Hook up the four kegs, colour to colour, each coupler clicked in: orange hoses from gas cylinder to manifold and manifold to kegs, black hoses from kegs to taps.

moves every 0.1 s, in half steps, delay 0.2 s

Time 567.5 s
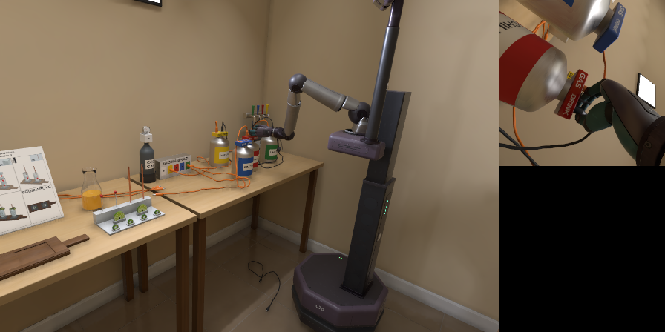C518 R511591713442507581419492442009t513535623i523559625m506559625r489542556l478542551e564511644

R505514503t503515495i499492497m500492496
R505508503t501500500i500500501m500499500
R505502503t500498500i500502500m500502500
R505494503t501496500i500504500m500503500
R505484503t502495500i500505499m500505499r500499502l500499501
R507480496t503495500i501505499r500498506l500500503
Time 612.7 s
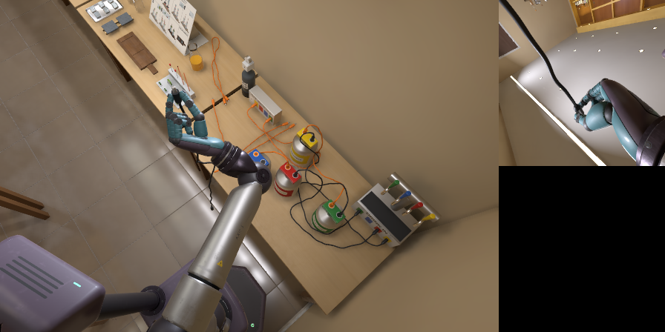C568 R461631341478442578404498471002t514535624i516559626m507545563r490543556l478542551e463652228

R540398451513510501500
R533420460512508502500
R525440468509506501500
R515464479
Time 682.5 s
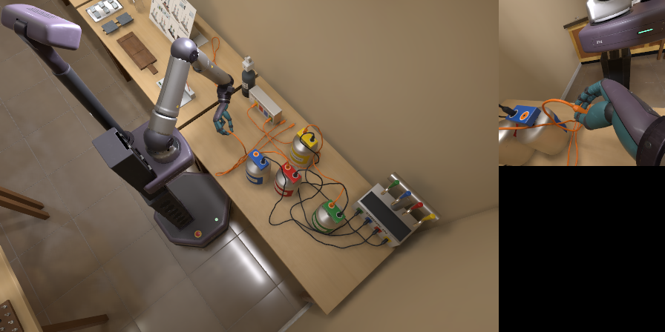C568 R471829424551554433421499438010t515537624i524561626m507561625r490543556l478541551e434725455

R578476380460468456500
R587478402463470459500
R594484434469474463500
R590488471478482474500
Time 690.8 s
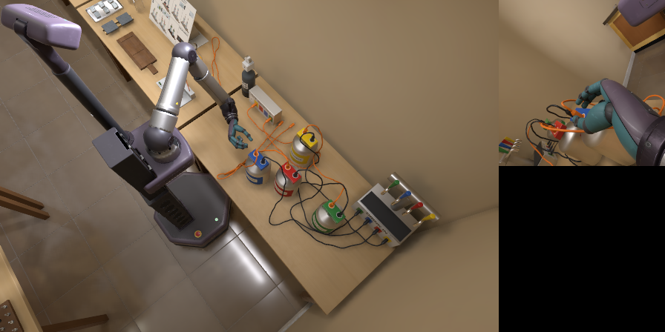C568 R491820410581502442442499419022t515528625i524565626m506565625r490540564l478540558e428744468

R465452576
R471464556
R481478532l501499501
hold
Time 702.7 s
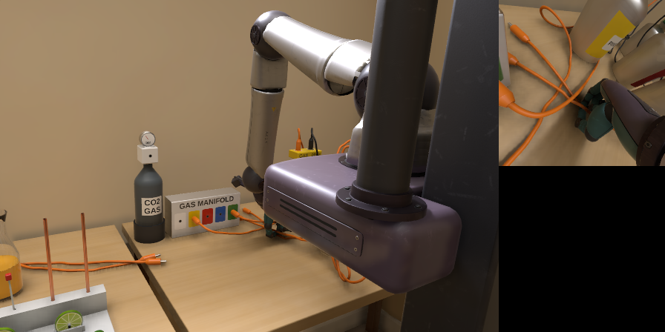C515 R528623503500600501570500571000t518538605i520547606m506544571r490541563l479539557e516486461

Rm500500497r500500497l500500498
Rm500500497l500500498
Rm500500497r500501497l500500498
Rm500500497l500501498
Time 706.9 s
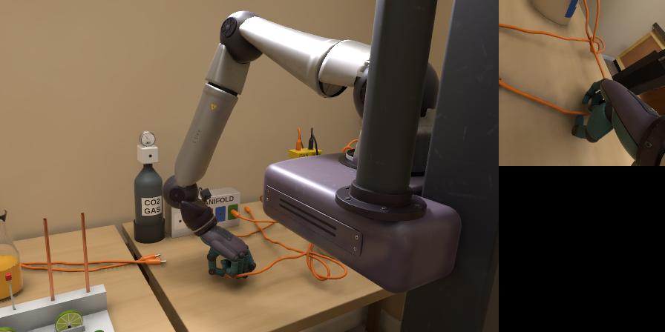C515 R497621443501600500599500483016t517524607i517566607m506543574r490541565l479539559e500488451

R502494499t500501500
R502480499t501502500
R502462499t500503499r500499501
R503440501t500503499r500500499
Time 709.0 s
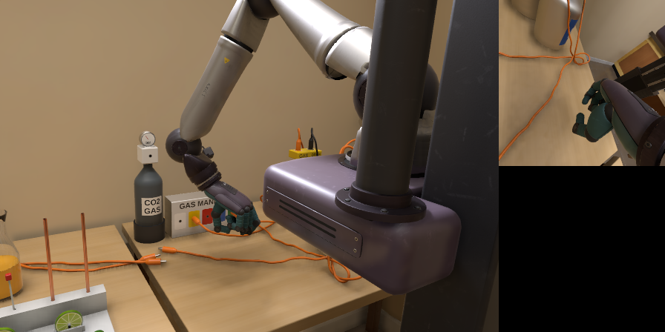C515 R500596450501600500599499489008t517530606i518564607m506543574r490541566l478539560e513467449

R570500647501460502500m500500502
R572504650501460502500l500500501e546504528
R572514650500460500500
R571524649500458500500
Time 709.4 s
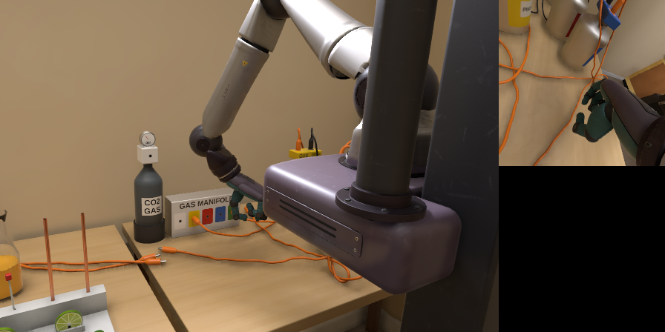C515 R510596470500600500600500507009t518530606i518564607m506543574r490540566l479539559e519466453

R564544630502462499500
R550562603503468501500
R534572566503478501500
R519570538
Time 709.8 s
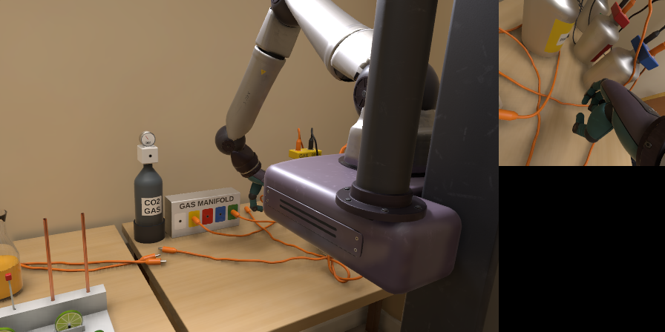C515 R521600494500600499596500529009t518530606i518565608m506543574r490540566l479539560e526470458

R508552516
hold
hold
hold
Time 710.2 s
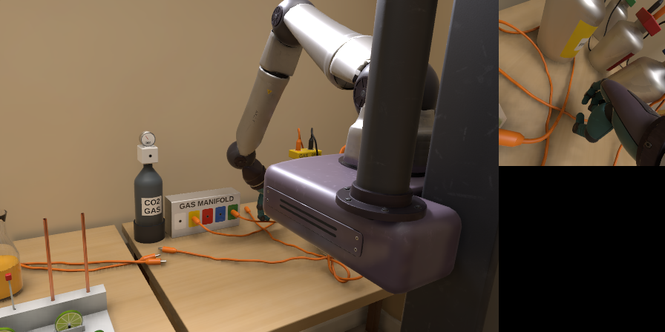C515 R525611503500600500593500538009t518530606i518565608m506543574r490540566l479539560e527479463

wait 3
R501500497
hold
R499500498
R499498498
hold
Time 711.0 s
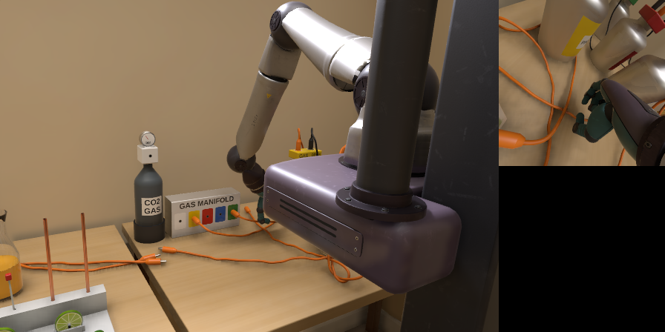C515 R525613503500600500593500538009t518530606i518565608m506543574r490540566l479539560e526481463

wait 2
R501506497
R500516496
R498526497
R498534497
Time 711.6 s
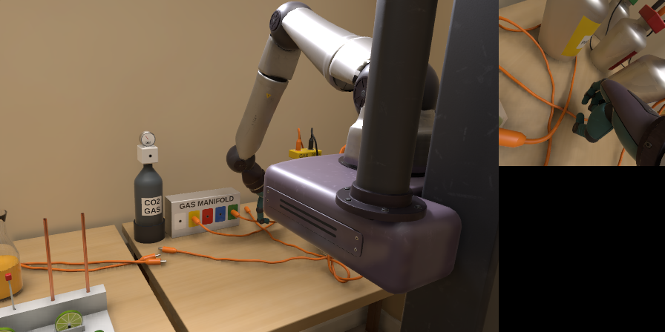C515 R525613503500600500593500538009t518530606i518565608m506543574r490540566l479539560e526481463

R498538497
R500536496
R501530497
R502522499
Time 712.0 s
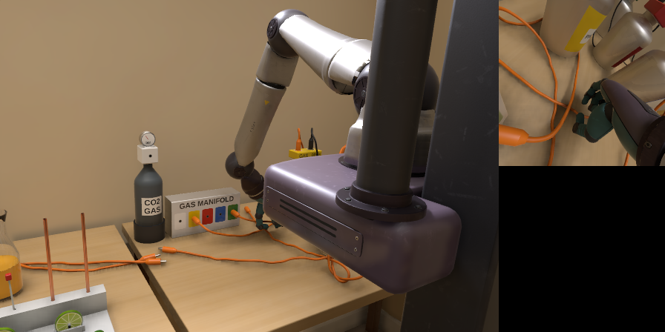C515 R524618502500600500593500538009t518530606i518565608m506543574r490540566l479539560e525485464

R502514499
hold
hold
hold
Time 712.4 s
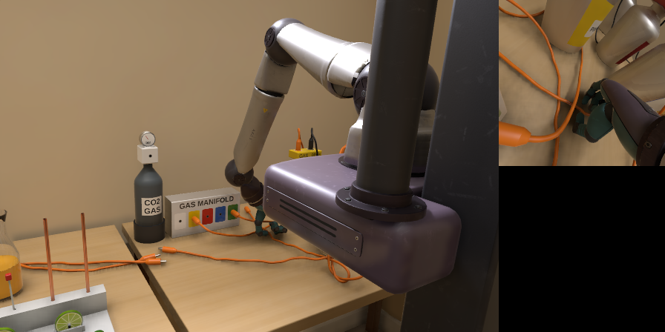C515 R524622502500600500593500538009t518530606i518565608m506543574r490540566l479539560e524489465

hold
R502502499
R502504499
R502506499
R502508499
R502508499
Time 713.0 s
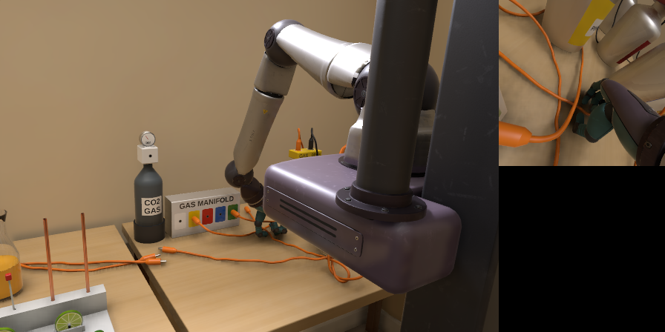C515 R524623502500600500593500538009t518530606i518565608m506543574r490540566l479539560e524490465

R502508499
R502498499
hold
Ri499500501
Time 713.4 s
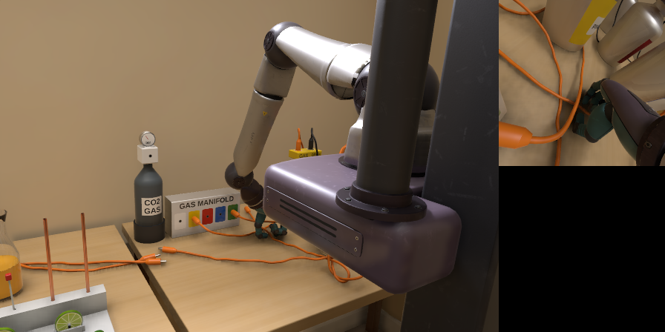C515 R524624502500600500593500538009t518530606i518564607m506543574r490540566l479539560e524491466

hold
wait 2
Rt500502500i500498500
Rt500505500i501495500
hold
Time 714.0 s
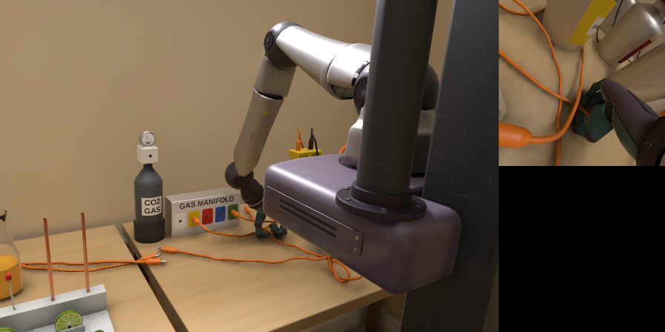C515 R524623502500600500593500538009t518530606i518564608m506543574r490540566l479539560e524490466

Ri501495500
Rt500502500i500495500
Ri500495500
Rt500497500i500495500
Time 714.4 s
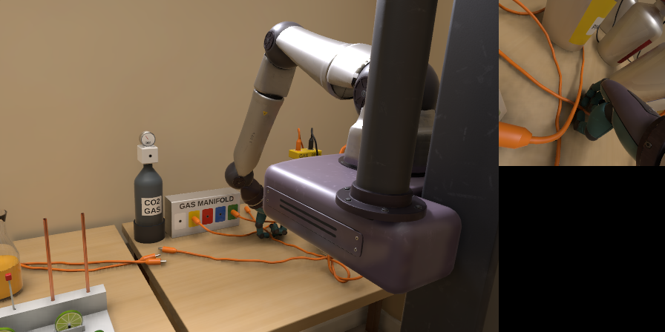C515 R524623502500600500593500538002t518534606i519559608m506543574r490540566l479539560e524490466

Rt500496500i501495500
Ri501495500
Ri501495499
Ri500495499
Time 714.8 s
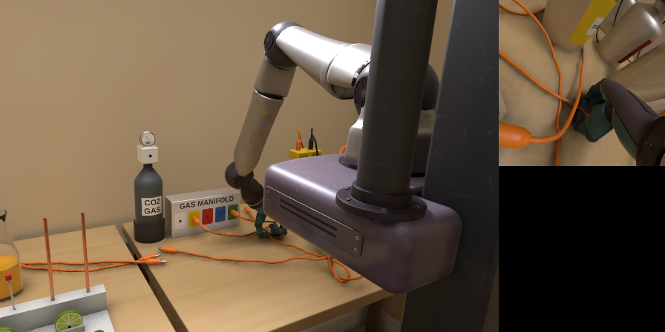C515 R524623502500600500593500538001t518532606i519553608m506543574r490540566l479539560e524490466

Rt500505499i500496498r500500499l500500499
R502502499t501512495i502491494m500500497r500500497l500500497
Rt502518491i504486489
R502500499t502518490i504485488m500500497r500500497l501500497
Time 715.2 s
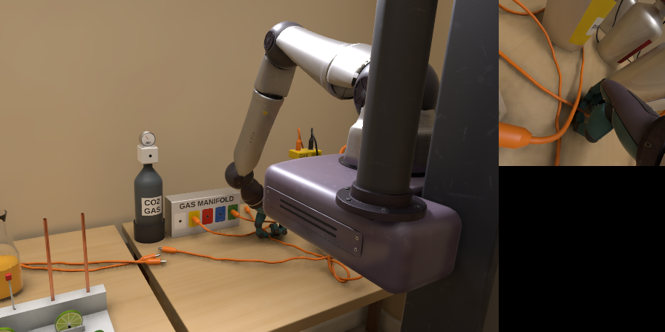C515 R524623502500600500593500538000t518532606i519550608m506543574r490540566l479539559e524490466

Ri504484488m500500497r500500497l501501497
Rm500500497
Rm500500497r500500497l500501498
Rt502517490m500500497r500500497l500500498
Rm500500497l500500498
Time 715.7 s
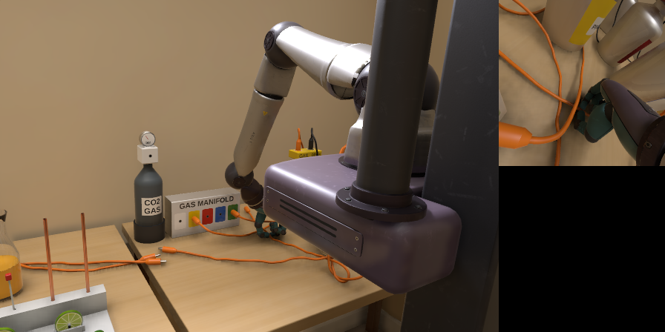C515 R524623502500600500593500538000t518535606i519550608m507543569r490540561l479540555e524490466

Rm500500497r500501497l500501498
Rm500500497l500501498
Rm500501498
R502500496m500501498r500501499l500501499
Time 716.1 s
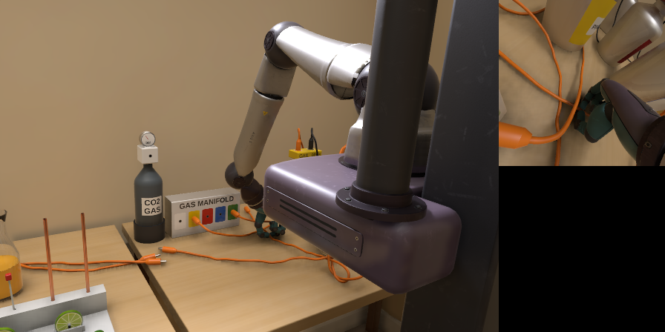C515 R524623502500600500593500538000t518535606i519550608m507543566r490540558l479540553e524490466

R503496489500502500500m500501499
R506492480500504500500m500501499r499501499
R508486467500506500500r499501499
R509480454500508500500
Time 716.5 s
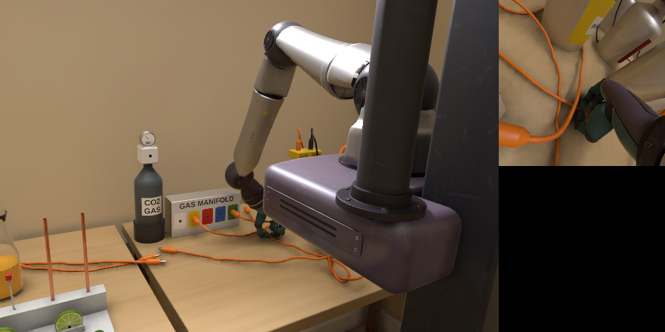C515 R524623502500600500593500537000t518535606i519550608m507545563r490542557l478542551e524490466

R510476440500512500500
R511474427498514501500
R510474418498514501500
R507474413500514500500
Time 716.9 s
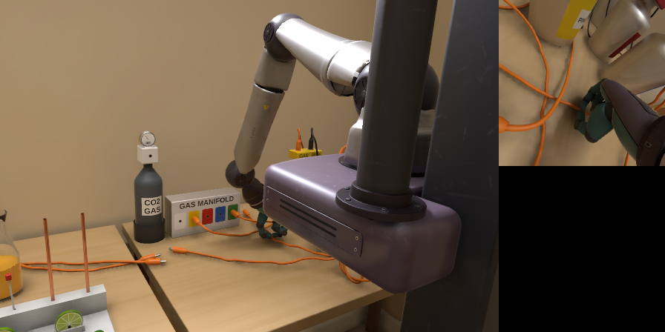C515 R526620494500600500594500533000t518535606i519550608m507545563r490542556l478542551e523486464

R503474411500514500500
R501476407499514498500
R499478407499514498500
R499484407499514498500
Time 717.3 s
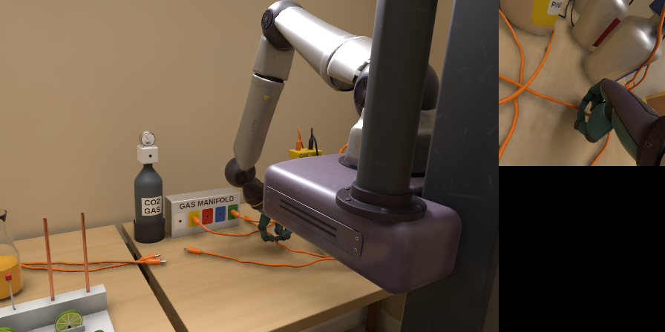C515 R526616480500600500597500525000t518535606i519550608m507545563r490542556l478542551e522480461

R495488409500514500500e472486477
R495494409498514501500
R493502410498516501500
R493512410500516500500
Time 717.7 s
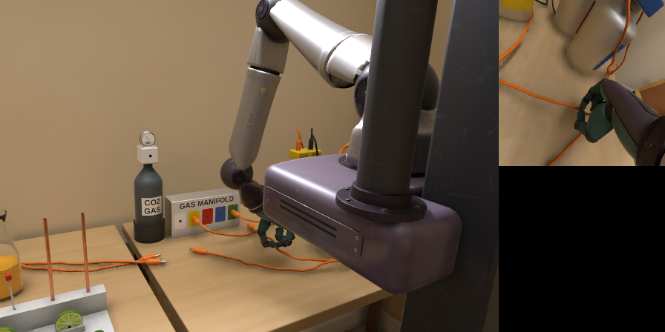C515 R525614466500600500598500518000t518535606i519550608m507545563r490542556l478542551e518477458

R491520414500516500500
R492526418500516500500
R492526430498514501500
R494526440498512501500
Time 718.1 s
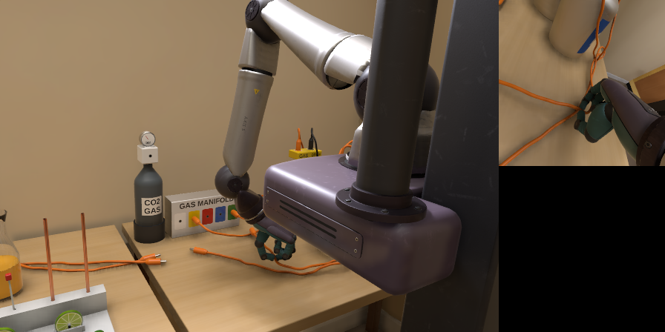C515 R524616451500600500600500509000t518535606i519550608m507545563r490542556l478542551e513478455

R495522454498510501500
R496516467500508500500
R497510480
hold
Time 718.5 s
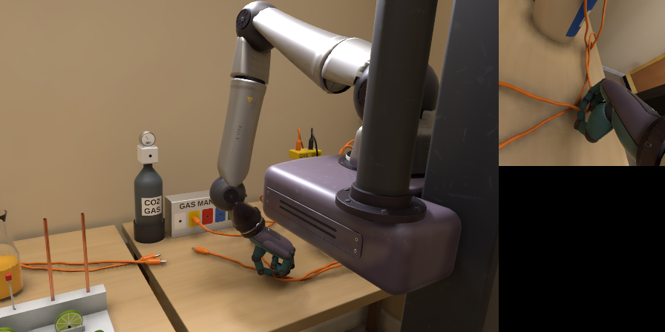C515 R522620441500600500600500502000t518535606i519550608m507545563r490542556l478542551e507484454

hold
hold
R504500500500490500500
R506500501500480500500
R507502503500464500500
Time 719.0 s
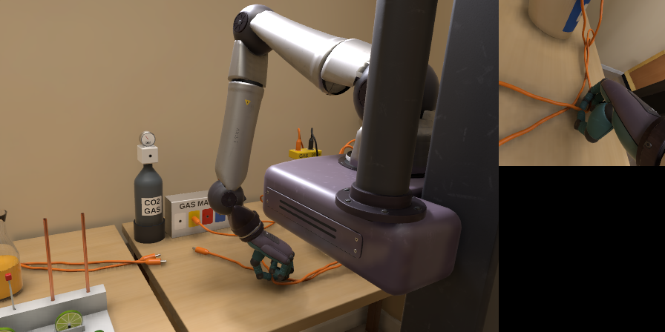C515 R522621440500600500600500501000t518535606i519550608m507545563r490542556l478542551e507484454

R508502505500452500500
R509504506500442500500
R508504505500436500500e441502447
R509504506500434500500
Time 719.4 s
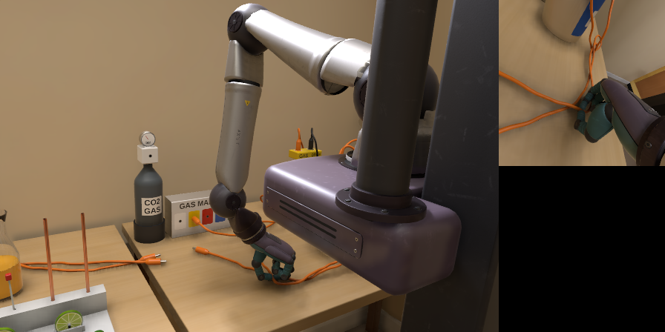C515 R522621441500600500599500517000t518535606i519550608m507545563r490542556l478542551e503484451

R508504505501438502500
R508504505501446502500
R506502506501456502500
R504500502500470500500
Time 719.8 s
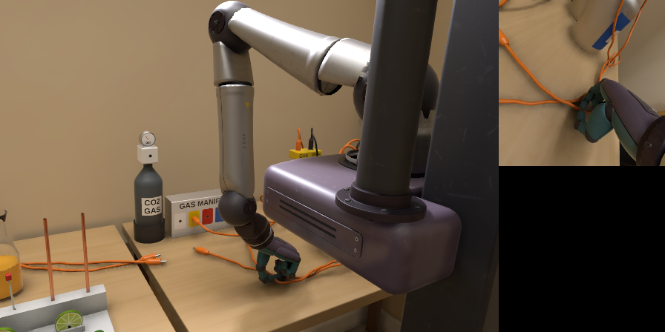C515 R523622442500600500586500550000t518535606i519550608m507545563r490542556l478542551e494485443

R503500501
hold
hold
hold
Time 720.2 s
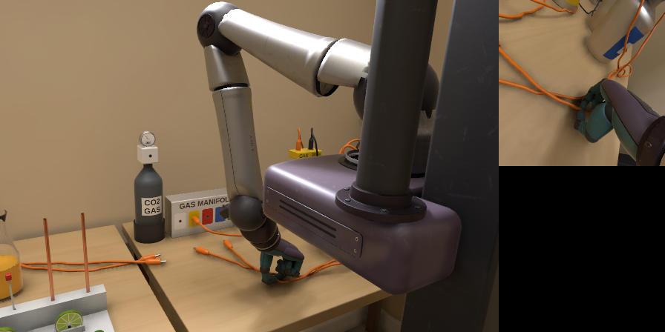C515 R524623443500600500574500567000t518535606i519550608m507545563r490542556l478542551e490487439

hold
hold
R503500501
R504500502
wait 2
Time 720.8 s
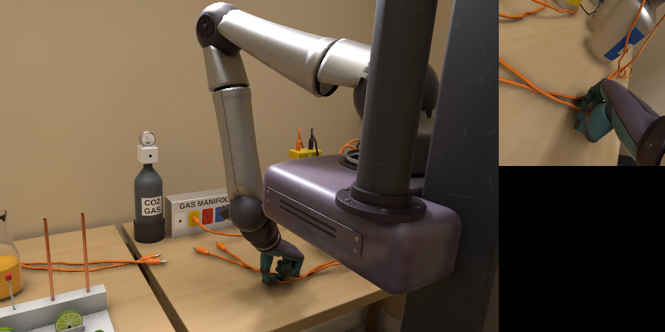C515 R524623443500600500574500567000t518535606i519550608m507545563r490542556l478542551e490487439

hold
Rr500501500
Rt501512493i502491492m500500502r500500502l500499501
Rt500501498i500505498m500499505r500499503l501497503
Rt499494500i498515500m500497508r500498508l501498505
Rt499491502i497516501m500499508r500499505
